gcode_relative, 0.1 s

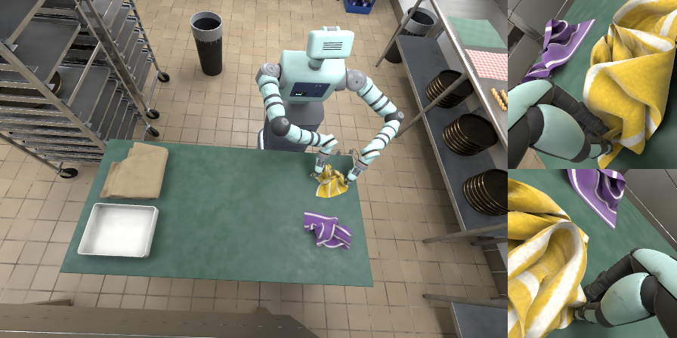R 516 54 14, 6 -2 -100, 92 -39 7, 0, tips 12 32 105, 18 43 106, 3 42 106. L 555 220 14, 6 -4 -100, -84 54 -7, 0, tips 12 -29 105, 18 -42 105, 3 -41 107. Base. Camera 1022 -376 1147, -43 7 -90, 2 100 7

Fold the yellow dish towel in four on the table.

T1 G91 G1 X-0.4 Y0.5 Z-0.6
T2 M100 (thumb) 1.0 -7.1 -4.1
T2 M100 (index) -0.9 4.0 -3.0
T2 M100 (middle) 0.9 2.3 -2.1
